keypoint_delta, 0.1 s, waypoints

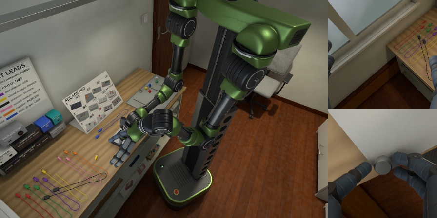R -176 1122 737, 0 100 0, 82 0 57, 29, tips 0 -24 145, 12 22 146, -12 23 146. L -152 662 406, -72 53 -45, -31 34 89, 126, tips 0 75 145, 12 -75 147, -12 -74 146. Base. Camera 1184, 5 72 70, 100 -7 0

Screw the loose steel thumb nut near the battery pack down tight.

R500500501504500501496500496t500501499i500500500m500499500 L500500500501499501499500500t500499500i500500500m500500500 B500500500
